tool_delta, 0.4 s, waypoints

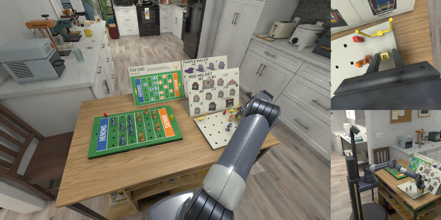R 507 672 654, -11 94 33, 95 0 32, 38. Base. Head -14 44. Camera 726, 0 69 72, 100 0 0

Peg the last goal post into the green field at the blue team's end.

R500500500500500500462
